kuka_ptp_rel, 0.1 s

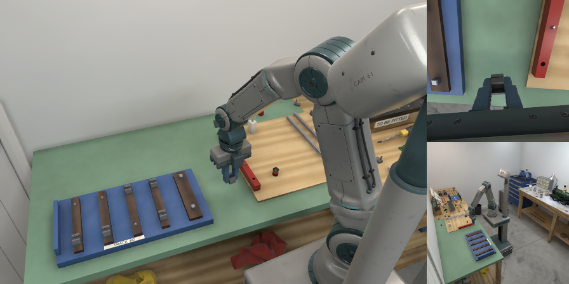R joints -37 15 -20 124 8 42 7, 429 131 96, 0 0 -100, 9 -100 0, 20. Torso joints 508. Camera -251 472 846, 72 -30 -63, -40 -92 -1

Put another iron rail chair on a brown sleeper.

PTP_REL {A1 -2.35, A2 1.20, A3 0.79, A4 -1.84, A5 -0.13, A6 0.74, A7 4.05}
GRIP(0.0)
